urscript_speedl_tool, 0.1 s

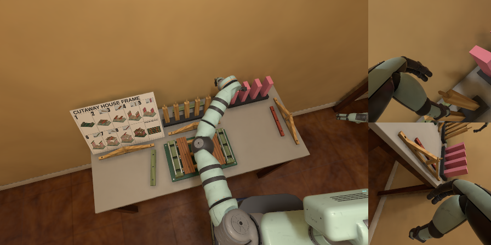R 856 1052 499, 11 92 37, -96 0 28, 61, tips 13 3 104, 18 76 105, 3 76 105. L 171 932 616, 0 100 0, 25 0 -97, 61, tips 13 -2 104, 18 -76 105, 4 -76 106. Base. Camera 1175, -2 91 42, 100 2 0

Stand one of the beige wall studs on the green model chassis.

speedl(in_tool([0.000, -0.004, 0.002, 0.00, 0.00, 0.00]), a=5) # right
rq_move(64) # right
set_thumb([0.000, 0.000, 0.000]) # right
set_index([0.000, 0.000, 0.000]) # right
set_middle([0.000, 0.000, 0.000]) # right
speedl(in_tool([-0.001, -0.006, 0.093, 0.00, 0.00, 0.00]), a=5) # left
rq_move(83) # left
set_thumb([0.001, -0.057, 0.000]) # left
set_index([0.000, 0.064, 0.000]) # left
set_middle([0.000, 0.058, 0.000]) # left
set_base([0.000, 0.000, 0.00])
